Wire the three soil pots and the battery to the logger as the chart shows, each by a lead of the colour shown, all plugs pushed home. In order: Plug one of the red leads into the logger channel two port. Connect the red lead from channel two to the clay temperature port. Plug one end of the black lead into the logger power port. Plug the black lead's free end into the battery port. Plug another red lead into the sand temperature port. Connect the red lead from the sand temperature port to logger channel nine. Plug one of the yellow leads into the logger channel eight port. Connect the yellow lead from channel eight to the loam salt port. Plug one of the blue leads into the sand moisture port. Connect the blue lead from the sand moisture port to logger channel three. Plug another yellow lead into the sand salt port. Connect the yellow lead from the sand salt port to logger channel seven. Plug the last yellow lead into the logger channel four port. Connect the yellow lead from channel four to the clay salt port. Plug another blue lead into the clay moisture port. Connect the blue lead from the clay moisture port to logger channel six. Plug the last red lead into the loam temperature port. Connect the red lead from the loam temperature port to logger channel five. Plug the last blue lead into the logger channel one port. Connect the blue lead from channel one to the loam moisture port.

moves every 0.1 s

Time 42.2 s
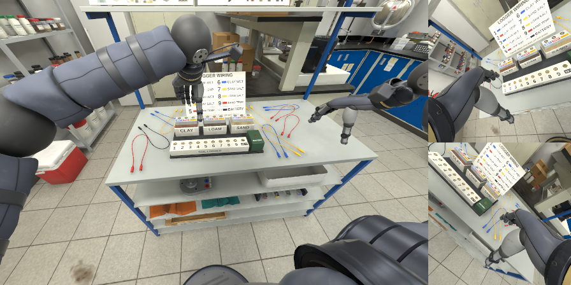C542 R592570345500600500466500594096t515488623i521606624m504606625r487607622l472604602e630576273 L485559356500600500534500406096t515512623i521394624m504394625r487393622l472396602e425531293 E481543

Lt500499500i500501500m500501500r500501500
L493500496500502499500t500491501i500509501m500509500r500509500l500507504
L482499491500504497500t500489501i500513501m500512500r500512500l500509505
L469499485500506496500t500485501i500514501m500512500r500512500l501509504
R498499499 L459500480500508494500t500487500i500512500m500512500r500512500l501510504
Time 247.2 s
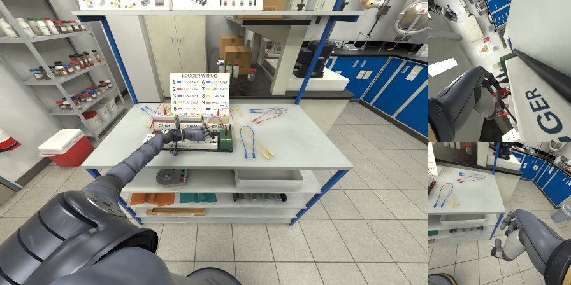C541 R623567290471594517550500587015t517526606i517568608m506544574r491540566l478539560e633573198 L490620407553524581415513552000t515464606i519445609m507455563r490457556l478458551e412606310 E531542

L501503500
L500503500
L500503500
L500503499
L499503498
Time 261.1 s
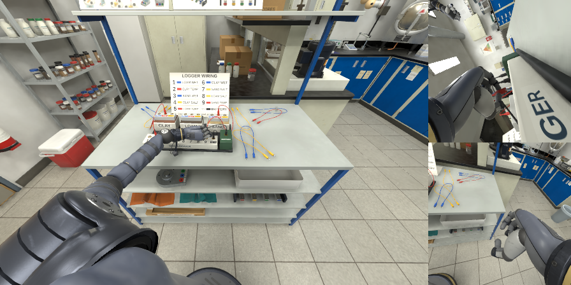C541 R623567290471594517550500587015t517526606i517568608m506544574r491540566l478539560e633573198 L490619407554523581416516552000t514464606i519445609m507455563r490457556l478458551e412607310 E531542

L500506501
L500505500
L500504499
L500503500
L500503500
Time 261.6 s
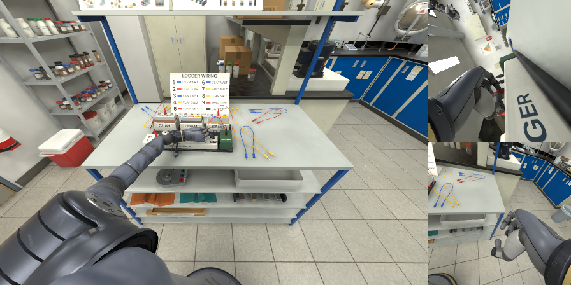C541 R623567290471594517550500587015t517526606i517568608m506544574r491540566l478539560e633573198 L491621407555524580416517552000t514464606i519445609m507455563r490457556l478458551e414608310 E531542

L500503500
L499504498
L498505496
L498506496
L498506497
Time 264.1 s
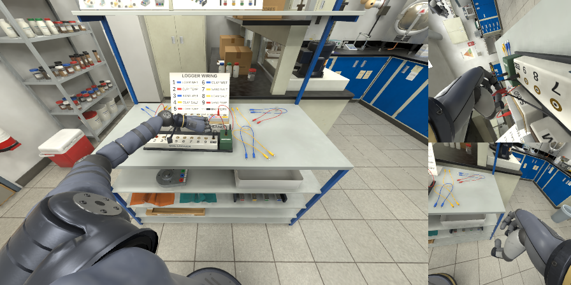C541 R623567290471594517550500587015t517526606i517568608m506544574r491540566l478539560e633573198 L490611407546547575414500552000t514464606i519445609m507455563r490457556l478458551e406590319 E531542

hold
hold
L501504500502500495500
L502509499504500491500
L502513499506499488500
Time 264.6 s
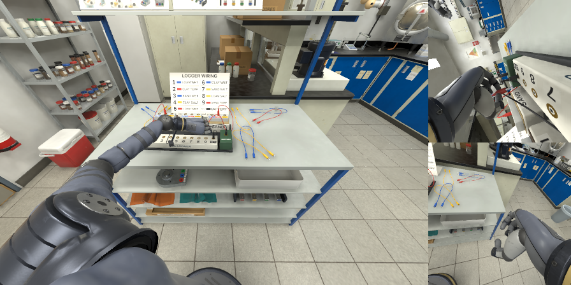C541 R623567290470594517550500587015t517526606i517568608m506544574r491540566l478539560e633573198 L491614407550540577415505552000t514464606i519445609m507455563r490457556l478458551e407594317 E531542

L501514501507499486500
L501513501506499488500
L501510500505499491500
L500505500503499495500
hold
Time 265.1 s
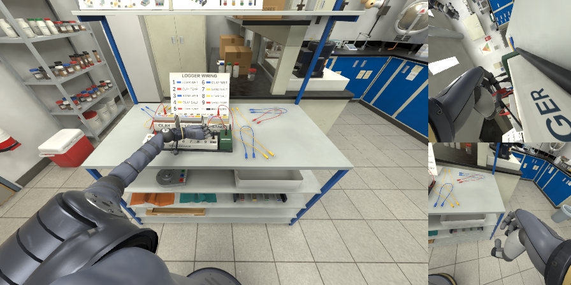C541 R623567290470594517550500587015t517526606i517568608m506544574r491540566l478539560e633573198 L491618407554524581416515551000t514464606i519445609m507455563r490457556l478458551e413607311 E531542

hold
hold
L501503499500501500500
L501506499
L501506500
L500505500
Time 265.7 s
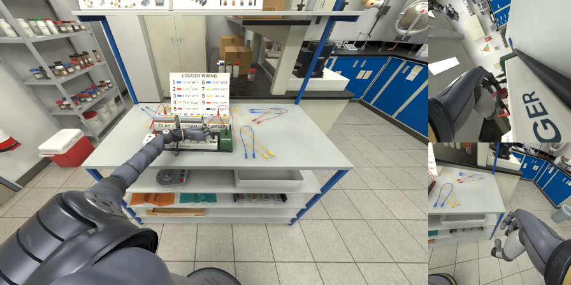C541 R623567290471594517550500587015t517526606i517568608m506544574r491540566l478539560e633573198 L491620407554524580416515552000t514464606i519445609m507455563r490457556l478458551e414608311 E531542

L500504500e499499500
L500503500
L499502500
L500503499
L499503498
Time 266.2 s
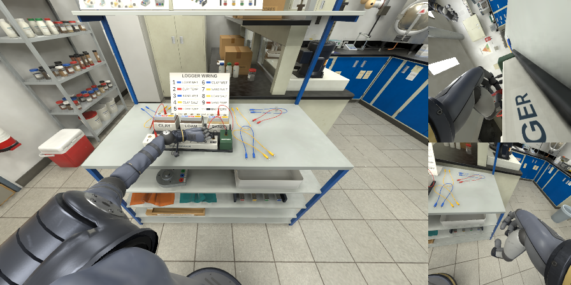C541 R623567290471594517550500587015t517526606i517568608m506544574r491540566l478539560e633573198 L491622407554524581416515552000t514464606i519445609m507455563r490457556l478458551e414608311 E531542

L498503496
L498504496
L498504497
L499504498t506481489i504519486
hold
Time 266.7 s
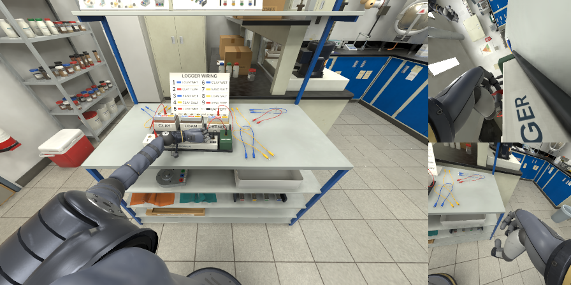C541 R623567290470594517550500587015t517526606i517568608m506544574r491540566l478539560e633573198 L491622406554523581416515552000t513464606i519445609m507455563r490457556l478458551e414608310 E531542

hold
hold
L497505500
L496507500
L496509500
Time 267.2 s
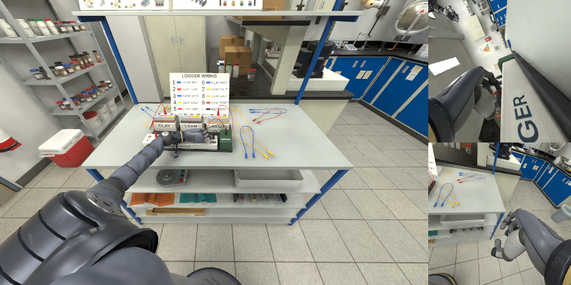C541 R623567290470594517550500587015t517526606i517568608m506544574r491540566l478539560e633573199 L490623406554523581416515552000t513464606i519445609m507455563r490457556l478458551e414609310 E531542

L497511500
L497511501
L498512501
L498512502
L499512503
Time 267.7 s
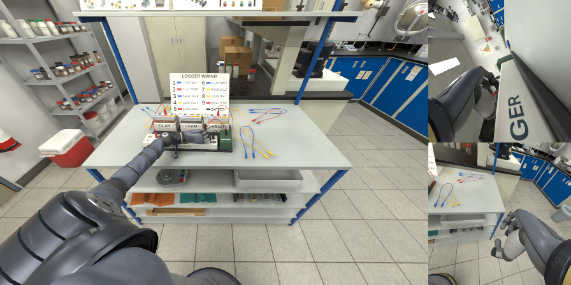C541 R623567290470594518550499587015t517526606i517568608m506544574r491540566l478539560e633573199 L490624407555523581416516552000t513463606i519445609m507455563r490457556l478458551e415609310 E531542

L500513501
L500513500
L499513499
L498513499
L497514500
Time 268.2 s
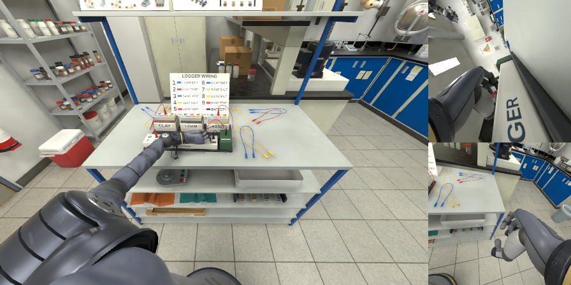C541 R623567290470594518550500587015t517526606i517568608m506544574r491540566l478539560e633573199 L490624406554523581416516552000t511463605i519445609m507455563r490457556l478458551e415610309 E531542

L496514501
L497513501
L499511502
hold
hold
hold
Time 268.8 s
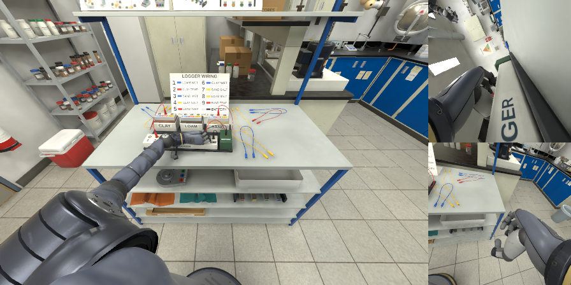C541 R623567290470594518550499587015t517526606i517568608m506544574r491540566l478539560e633573199 L490625407555523581416516552000t512463605i519445609m507455563r490457556l478458551e415610310 E531542

L499507502t504491495i502511494
L499504502t500500501i500501500
L499504502t500502500i500499500
Lt500503500i500498499
Lt500504500i500498499
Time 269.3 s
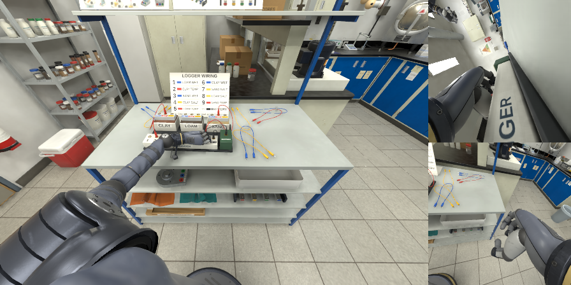C541 R623567290471594517550500587015t517526606i517568608m506544574r491540566l478539560e633573198 L489626406554524580416515552003t512466605i519441609m507455563r490457556l478458551e415610309 E531542

L500500501t501508502i499492499m500501503r500501502l500501502
Lt503505501i498492499m500501506r501503503l500501504
Lt505502500i499495499m500502507r500502506l500501503
Lm500501507r500501504l501501505
L500499500i500501500
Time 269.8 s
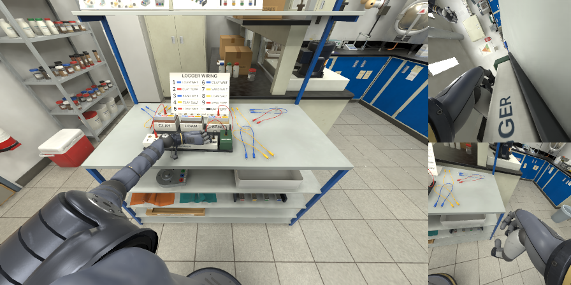C541 R623567290471594517550500587015t517526606i517568608m506544574r491540566l478539560e633573198 L489626406554524581416515552010t516471606i518434608m507457572r490460561l478460556e415610309 E531542

L499495499t501500500m500500503r500500502l501501504
L499489497t501503500i500498500r500500502e492494500
L498483496r500500502e488491501
L497478496499500500500t500503500r500500502l500500501e487489501
L497472496497501500500r500500502e486485503
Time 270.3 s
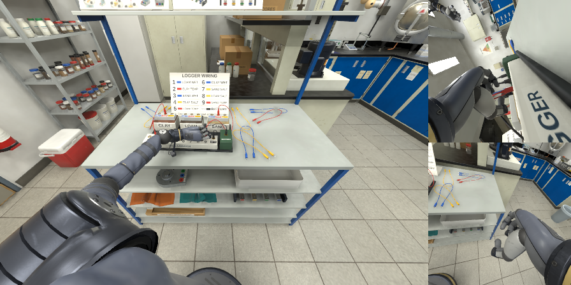C541 R623567290471594517550500587015t517526606i517568608m506544574r491540566l478539560e633573198 L488617405554525580416516552014t517474606i518432608m507457574r490460564l479461559e410606309 E531542

L498465496495501500500r500500502e485479507
L500456498492502501500e484470513
L502452499488503502500e486463518
L506461499485503502500e493466519
L509473499483502502500
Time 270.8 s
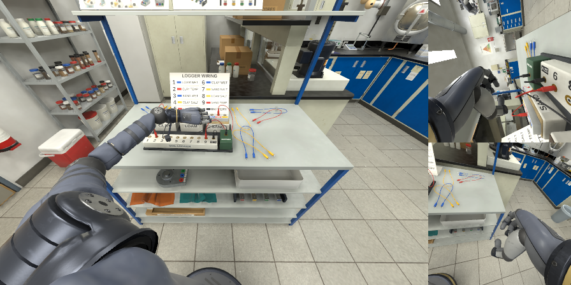C541 R623567290471594517550500587015t517526606i517568608m506544574r491540566l478539560e633573198 L490596403556543571418525551015t517474606i518432608m507457574r490460566l479461560e403590316 E531542

L511483499483501503500
L512488499483501504500
L513492499483501505500
L513494498483500505500
L514495498483498505500
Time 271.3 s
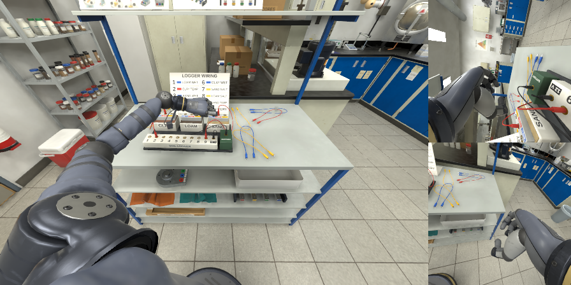C541 R623567290471594517550500587015t517526606i517568608m506544574r491540566l478539560e633573198 L497591402552568552415534541015t517474606i518432608m507457574r490460566l479461560e408582325 E531542

L515496499484497506500
L515497499484497507500
L515499498484497507500
L516499498485496507500
L516500498485495507500
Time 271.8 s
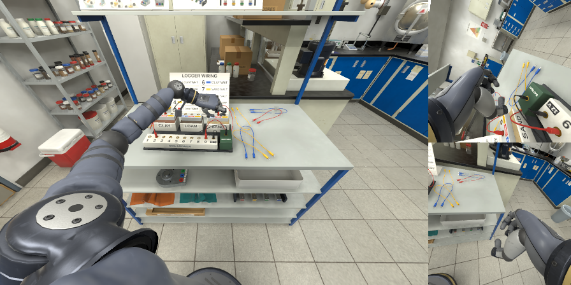C541 R623567290471594517550500587015t517526606i517568608m506544574r491540566l478539560e633573198 L504591401541585533410533527015t517474606i518432608m507457574r490460566l479461560e418577333 E531542

L516500498486493508500e518490512
L517501498487492508500e517489511
L517501498487492508500
L517502498488491508500
L517503498489490509500
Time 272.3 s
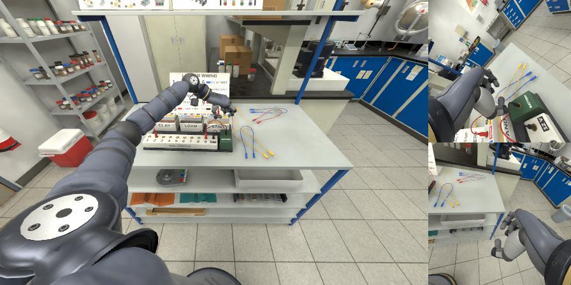C541 R623567290471594517550500587015t517526606i517568608m506544574r491540566l478539560e633573198 L514593399522597512402521503015t517474606i518432608m507457574r490460566l479461560e429572339 E531542

L517503498489489509500
L517503497490488508500
L517504497492488508500
L518504497492487508500
L518505497493486508500
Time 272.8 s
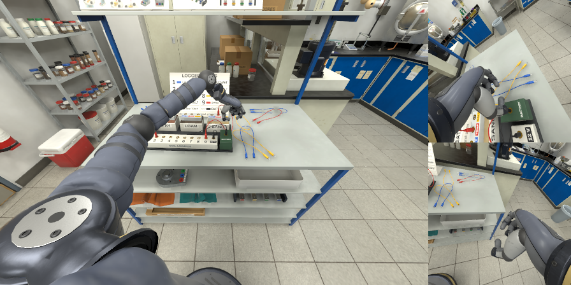C541 R623567290471594517550500587015t517526606i517568608m506544574r491540566l478539560e633573198 L523595397505600497403504477015t517474606i518432608m507457574r490460566l479461560e440569343 E531542

L518506498495485507500
L517506497496484506500
L517506496497484506500
L518507497498484506500
L519508496499484504500e514495502
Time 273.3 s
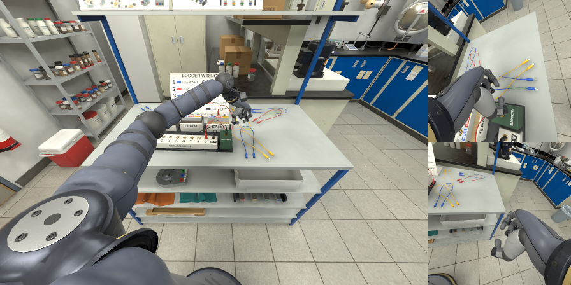C541 R623567290471594517550500587015t517526606i517568608m506544574r491540566l478539560e633573198 L533599395495599490415491448015t517474606i518432608m507457574r490460566l479461560e449567345 E531542

L518509496499483504500
L518511496500482503500
L519512496502483502500
L519515495503483501500
L521517495503483500500
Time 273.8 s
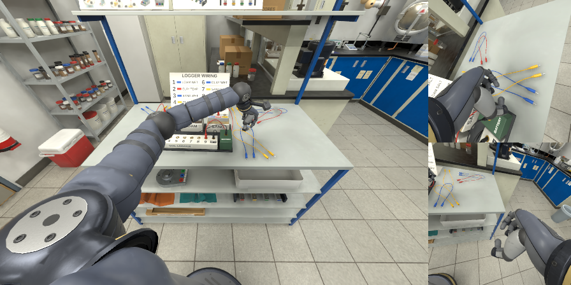C541 R623567290471594517550500587015t517526606i517568608m506544574r491540566l478539560e633573198 L543606393495599490437489423015t517474606i518432608m507457574r490460566l479461560e457567345 E531542

L524523494504483500500
L527529493504483499500
L528536492504485498500
L528538493505487498500
L524534494504490498500
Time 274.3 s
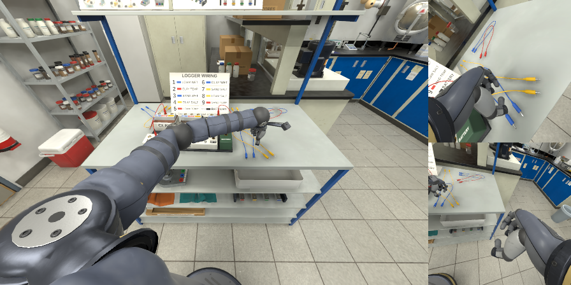C541 R623567290471594517550500587015t517526606i517568608m506544574r491540566l478539560e633573198 L558624390499600497461496408015t517474606i518432608m507457574r490460566l479461560e471575342 E531542

L519527495503493498500m500500501
L512518497502496499500e513505495
L506510498502498499500
L503503499
L500502499500499500500
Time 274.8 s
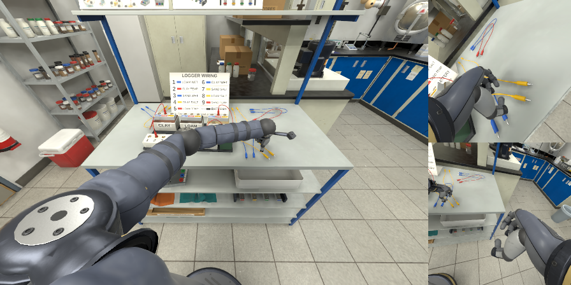C541 R623566290471594517550500587015t517526606i517568608m506544574r491540566l478539560e633573198 L563631389501600500466500406015t517474606i518432608m507457574r490460566l479461560e477578339 E531542

hold
hold
hold
L504504495500501500500
L508509489
L509512486501501501500
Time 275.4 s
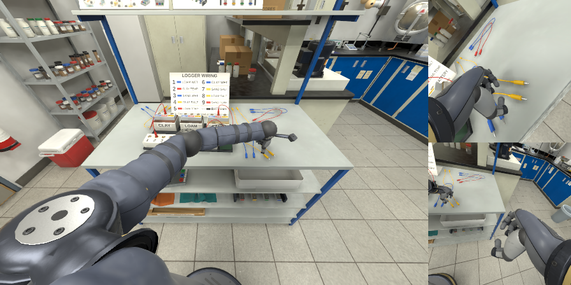C541 R623566290471594517550500587015t517526606i517568608m506544574r491540566l478539560e633573198 L565633386501600499466500406015t517474606i518432608m507457574r490460566l479461560e479579339 E531542

L508512487501501501500
L505513493
L502514498
L500513500
L499510500
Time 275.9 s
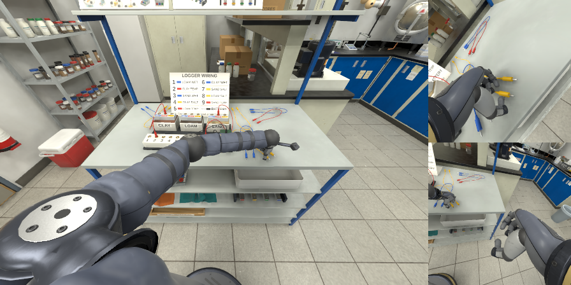C541 R623566290470594517550500587015t517526606i517568608m506544574r491540566l478539560e633573198 L567640383500600500465500406015t517474606i518432608m507457574r490460566l479461560e481583337 E531542

L499507500
L500504500500502500500t500496500i500504500
L501502500500508500500t500495500i500505500
L500500501500514500500i500505500
L500500500500516500500i501505500
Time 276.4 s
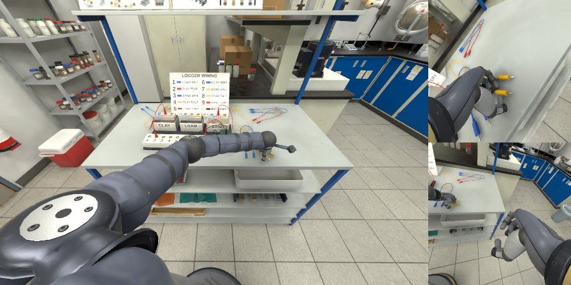C541 R623566290470594517550500587015t517526606i517568608m506544574r491540566l478539560e633573198 L567643383500600500455500411008t517470606i518437608m507457574r490460566l479461560e479584337 E531542

L500500500500517499500t501498500i501505500
L500500501500517499500i501505500e491496504
L500499500500517500500t500497500i500505500
L500499500500517500500t500497500i500505500
L500500500500517500500t500499500i500501500
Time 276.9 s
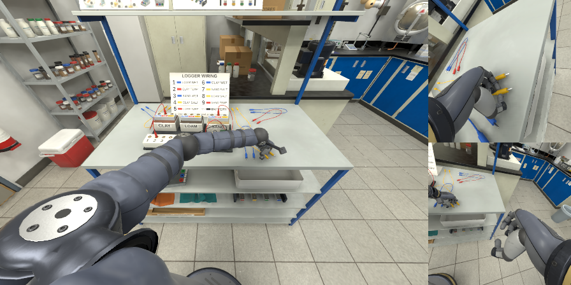C541 R623567290470594517550500587015t517526606i517568608m506544574r491540566l478539560e633573198 L568643383500600500428500430002t518467607i518443609m507457574r490460566l479461560e475583338 E531542

L501500500500517500500t500498498i501503497m500500499r500500499l500500499
L501500501500516500500t500494496i501506495m500500497r500500497l501500497
L501500500500510500500t501491496i502509495
Li502508496m500500497r500500497
Li502509496m500500497r500500497l501500497
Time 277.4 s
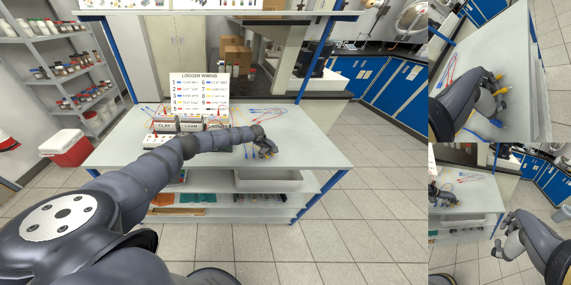C541 R623567290471594517550500587015t517526606i517568608m506544574r491540566l478539560e633573198 L568643383500600500415500448000t518466605i519444607m507457572r490460563l479461557e475583338 E531542

L499500500t500491496i501509495m500500497
Lm500500497r500500497
Lm500500497r500499497l500500498
hold
L500498500t501489495i502512493m500500497r500499498l500499498
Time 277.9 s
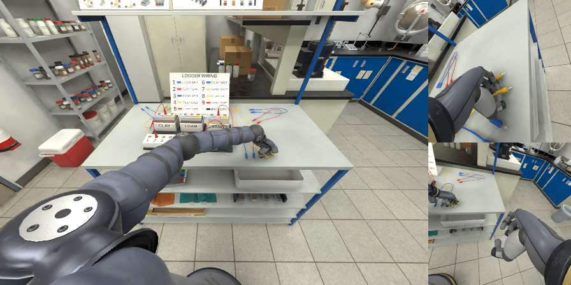C541 R623567290471594517550500587015t517526606i517568608m506544574r491540566l478539560e633573198 L568643383500600500415500448000t518465606i519444608m507457567r490460559l479461554e475583339 E531542

L500495500t502483491i503517489
L500490500t502483490m500499498r499499499l500499499
L499484500t502482490i504518488m500499498r499499499l500499499
L498478501500501500500
L497472501500503500500
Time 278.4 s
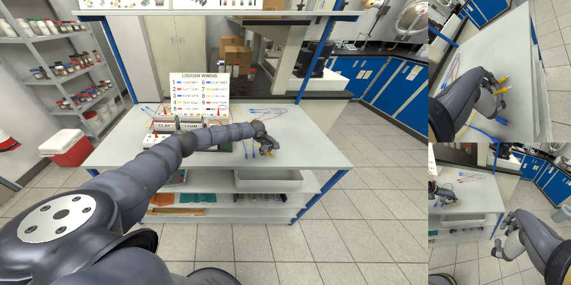C541 R623567290470594517550500587015t517526606i517568608m506544574r491540566l478539560e633573198 L568636383500600501415500448000t518465606i519445608m507456563r490459557l479459552e473580340 E531542

L495465502500504501500m500499499r500499499l500499499e493482507
L493459502500505501500e492478508
L492454504501507501500e491478507
L491453504501509500500e491479506
L488455505501510500500
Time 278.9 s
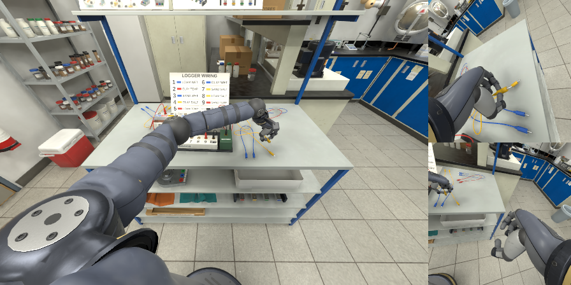C541 R623567290470594517550500587015t517526606i517568608m506544574r491540566l478539560e633573198 L564613385499600502409500459000t518465606i519445608m507455562r490458556l478458551e469569344 E531542

L485461507502512500500
L482469507504515499500
L480477508505516498500
L481483508505515498500
L485490506504512498500
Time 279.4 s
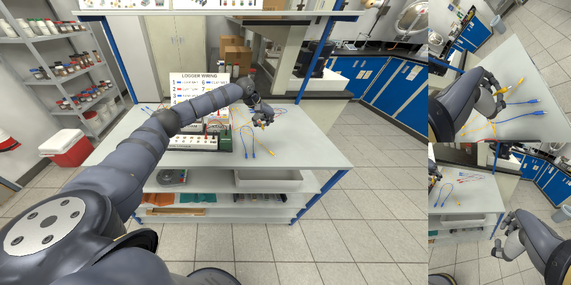C541 R623567290470594517550500587015t517526606i517568608m506544574r491540566l478539560e633573198 L554597389503599510401505485000t518465606i519445608m507455562r490458556l478458551e461564345 E531542

L490494504503508499500
L495497502502504499500
hold
hold
hold
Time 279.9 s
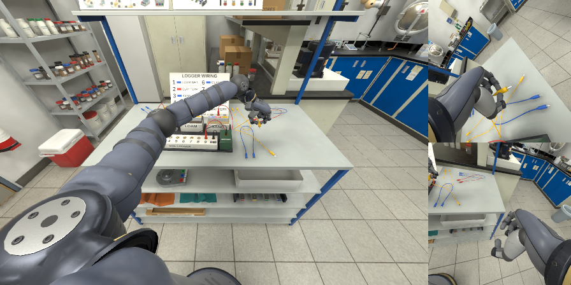C541 R623567290470594517550500587015t517526606i517568608m506544574r491540566l478539560e633573198 L552595390506599513400507493000t518465606i519445608m507455562r490458556l478458551e458565345 E531542

B500500507
B500500523
R499500501 L498500501 B500500541
L496500502 B500500550
R497499503 B500500548
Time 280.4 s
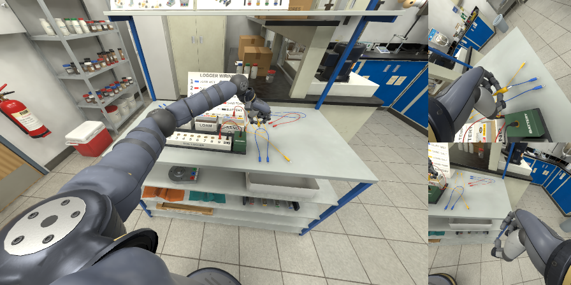C541 R623567290470594517550500587015t517526606i517568608m506544574r491540566l478539560e632573195 L551596391505599513400506492000t518465606i519445608m507455562r490458556l478458551e460564346 E531542

B500500537
R501500498 B500500518
L503499498
R503500497 L503500498
hold
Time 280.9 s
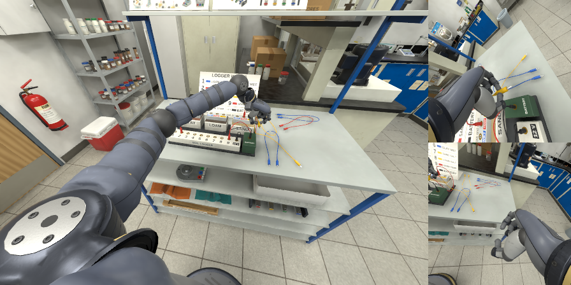C541 R623567290470594517550500587015t517526606i517568608m506544574r491540566l478539560e632573199 L551596391506599513400507493000t518465606i519445608m507455562r490458556l478458551e458565346 E531542

R499500500
L499500501
hold
hold
hold
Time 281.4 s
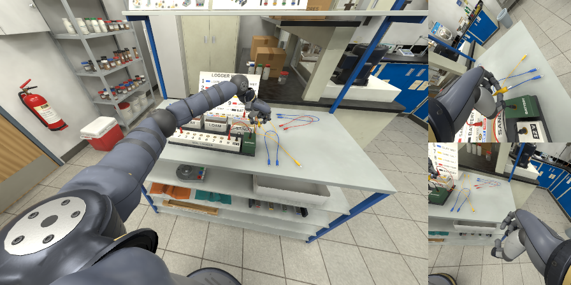C541 R623567290470594517550500587015t517526606i517568608m506544574r491540566l478539560e633573198 L551596391506599513400507493000t518465606i519445608m507455562r490458556l478458551e458565345 E531542

Lt502483491i504518487r500499500
hold
L499491500501503499500
L498481500503507498500
L493480502505511497500
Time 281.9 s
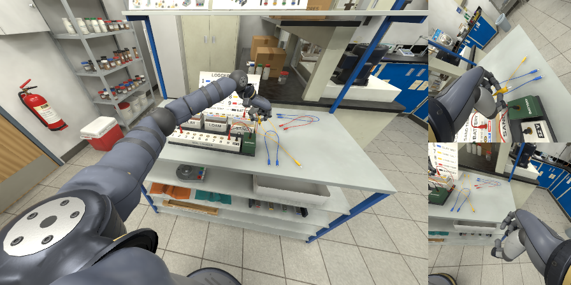C541 R623567290470594517550500587015t517526606i517568608m506544574r491540566l478539560e633573198 L551592391508599515400508498000t518465606i519445608m507455562r490457556l478458551e458563345 E531542

L489486504506513496500
L486492505507514495500
L485496505508514494500
L484498505509513494500
L484500505510512494500
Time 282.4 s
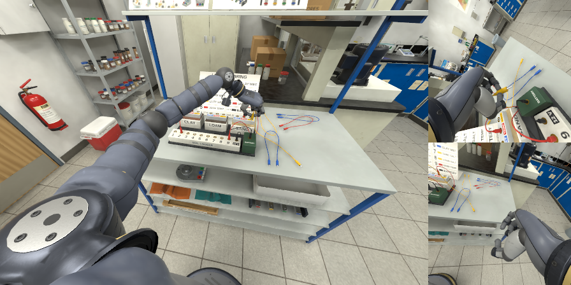C541 R623567290470594517550500587015t517526606i517568608m506544574r491540566l478539560e633573198 L543587394524593527405516528000t518465606i519445608m507455562r490457556l478458551e451566345 E531542

L484500505511511493500
L484501506511510493500
L484502506512510494500
L484503506512509494500
L483504506513508494500
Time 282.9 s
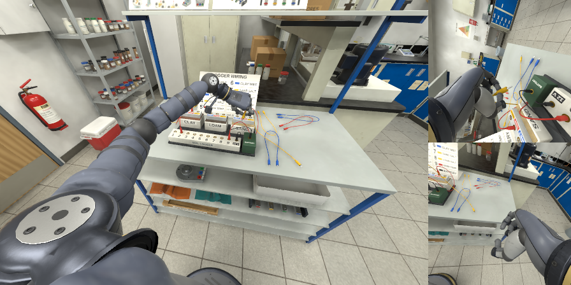C541 R623567290470594517550500587015t517526606i517568608m506544574r491540566l478539560e633573198 L536587397540583540414518547000t518465606i519445608m507455562r490457556l478458551e441572343 E531542

L482505506514507494500e478509493
L483506506514507494500
L482508507515506494500
L481512507515505495500
L479517508515504496500
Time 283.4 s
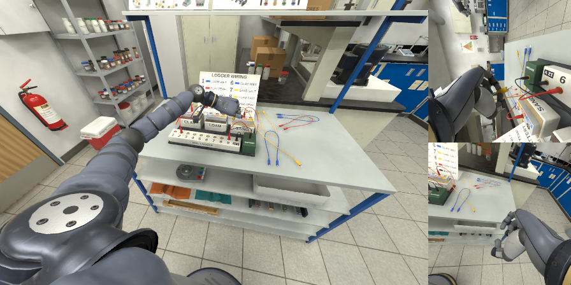C541 R623567290470594517550500587015t517526606i517568608m506544574r491540566l478539560e633573198 L525592402554562557423510563000t518465606i519445608m507455562r490457556l478458551e430578338 E531542

L478526509515503496500
L476535511513503497500
L479534509510502498500
L484529507506501499500e492511491
L490520505504500500500i504518486
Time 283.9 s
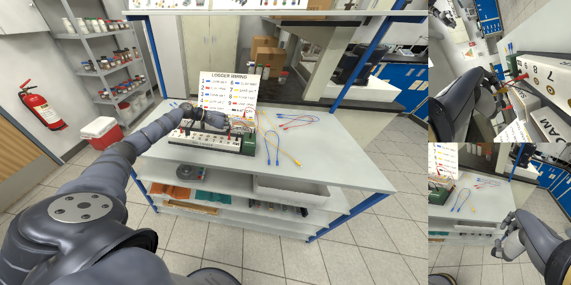C541 R623567290471594517550500587015t517526606i517568608m506544574r491540566l478539560e633573198 L515608407559548565425501566000t518465606i519445608m507455562r490457556l478458551e423587331 E531542

L494513503502500500500
L497506501
hold
hold
L499505499502500496500
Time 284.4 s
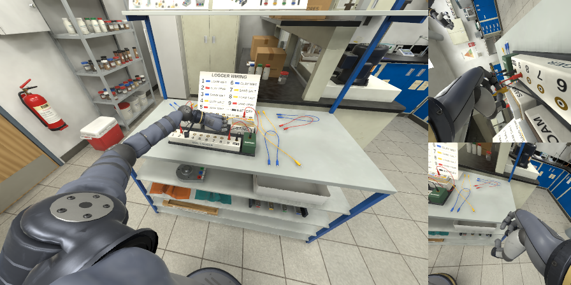C541 R623567290470594517550500587015t517526606i517568608m506544574r491540566l478539560e633573198 L513610407559546566425500567000t518465606i519445608m507455562r490457556l478458551e422589331 E531542

L499511499505500492500
L498516499506499489500
L498517500506499488500
L499515500506499489500
L499512500505499492500
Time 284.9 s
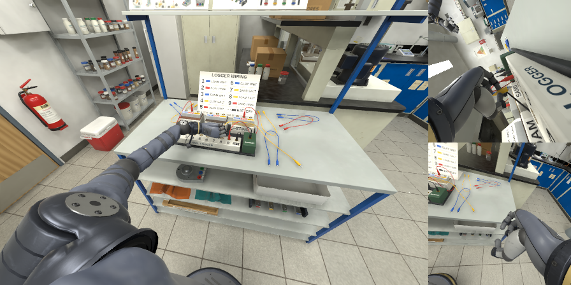C541 R623567290470594517550500587015t517526606i517568608m506544574r491540566l478539560e633573198 L513618407566526571425508566000t518465606i519445608m507455562r490457556l478458551e424600324 E531542

L499510499502500495500
L500508500
L500506500500500500500
L500504500
L500504499
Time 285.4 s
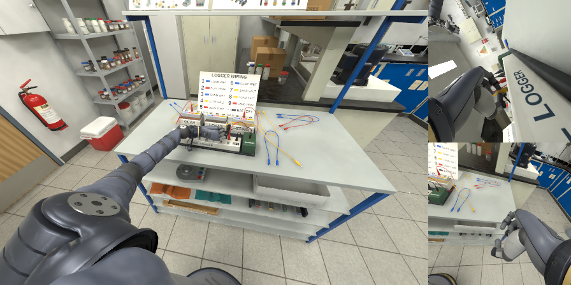C541 R623567290470594517550500587015t517526606i517568608m506544574r491540566l478539560e633573198 L513620407566524571426509566000t517465606i519445608m507455562r490457556l478458551e426604322 E531542

L499505500
L499507500
L499508500
L498508498
L496509497t504484492i504519485
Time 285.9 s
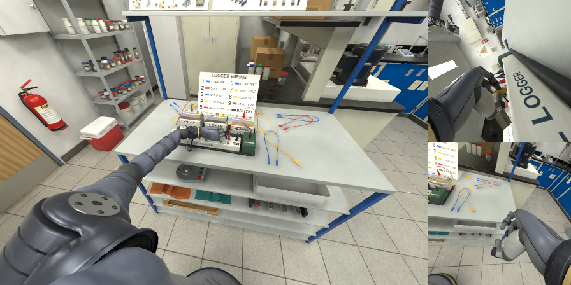C541 R623567290470594518550500587015t517526606i517568608m506544574r491540566l478539560e633573199 L512621407566523571426509566000t516465606i519445608m507455562r490457556l478458551e426604322 E531542

L495509497e494500497
L496510498e495499498
hold
hold
hold
